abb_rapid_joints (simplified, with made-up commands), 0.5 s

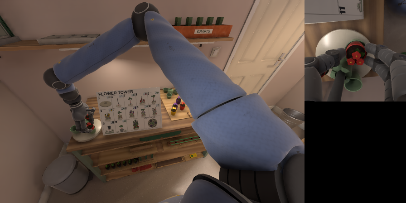R joints 113 3 -117 99 -62 17 30, 696 152 89, 1 0 -100, -91 41 -1, 36, tips 0 -30 176, 15 28 178, -15 29 178. Torso joints 601. Base. Head -25 39. Camera 135 -38 647, 70 -33 -63, -42 -91 0
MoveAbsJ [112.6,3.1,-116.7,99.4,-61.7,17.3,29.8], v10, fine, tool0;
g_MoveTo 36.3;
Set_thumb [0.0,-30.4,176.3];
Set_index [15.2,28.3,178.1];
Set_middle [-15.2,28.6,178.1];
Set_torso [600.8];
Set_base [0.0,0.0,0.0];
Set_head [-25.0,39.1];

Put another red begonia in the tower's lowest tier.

MoveAbsJ [112.5,3.1,-116.7,99.4,-61.6,17.1,29.8], v10, fine, tool0;
g_MoveTo 45.4;
Set_thumb [0.0,-35.3,176.8];
Set_index [15.2,33.3,178.1];
Set_middle [-15.2,33.9,178.2];
Set_head [-24.9,39.1];
